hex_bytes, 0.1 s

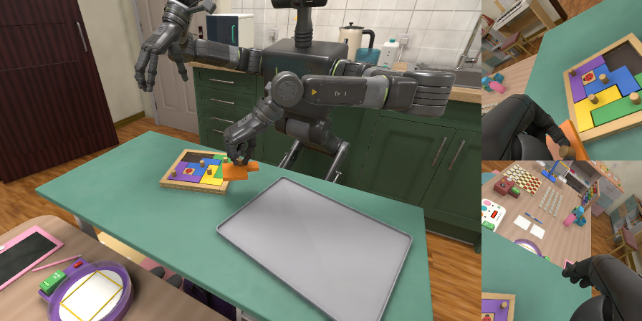R -192 178 669, 0 100 0, -63 0 -77, 96, tips 15 -12 123, 21 106 124, 4 106 125, -13 107 122, -28 104 102. L -5 359 567, -1 100 -1, 100 1 5, 3, tips 15 -32 124, 16 -56 126, 7 -45 63, -10 -42 57, -21 -40 55. Camera 460, 0 53 85, 100 0 0

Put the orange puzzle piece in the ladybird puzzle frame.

7FC8008008008008000008008008008008008008008008008008008008008008008E373D80A811812872FF7800800800800800800800800800800800800800800800
